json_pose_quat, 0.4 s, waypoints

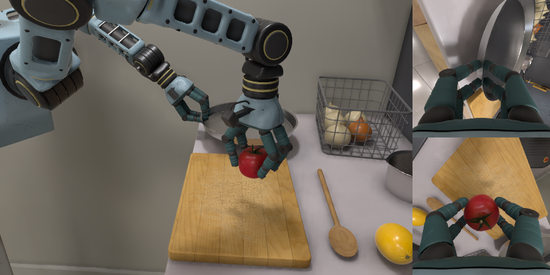R 274 -576 136, 0 0 -100, 0 100 0, 43, tips 19 -29 130, 19 30 131, -19 32 131, -19 -31 131. L 487 -252 70, 35 -62 -70, 34 -61 71, 0, tips 18 8 131, 19 -7 129, -19 -3 129, -19 10 131. Camera -203 -885 466, 66 60 -45, 67 -74 0
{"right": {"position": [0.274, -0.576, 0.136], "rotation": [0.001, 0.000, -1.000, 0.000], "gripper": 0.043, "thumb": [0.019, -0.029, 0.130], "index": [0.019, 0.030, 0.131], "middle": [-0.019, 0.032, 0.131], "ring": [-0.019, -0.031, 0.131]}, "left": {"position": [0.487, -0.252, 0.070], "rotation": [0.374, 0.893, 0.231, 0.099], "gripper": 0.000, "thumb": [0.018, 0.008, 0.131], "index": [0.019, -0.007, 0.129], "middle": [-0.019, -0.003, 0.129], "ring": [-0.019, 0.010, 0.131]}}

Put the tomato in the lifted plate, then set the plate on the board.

{"right": {"position": [0.327, -0.495, 0.162], "rotation": [0.001, 0.000, -1.000, -0.001], "gripper": 0.028, "thumb": [0.019, -0.023, 0.129], "index": [0.019, 0.022, 0.129], "middle": [-0.019, 0.023, 0.129], "ring": [-0.019, -0.022, 0.129]}, "left": {"position": [0.360, -0.333, 0.101], "rotation": [0.400, 0.913, 0.065, 0.044], "thumb": [0.019, -0.020, 0.112], "index": [0.019, 0.027, 0.104], "middle": [-0.019, 0.028, 0.104], "ring": [-0.019, -0.028, 0.101]}}
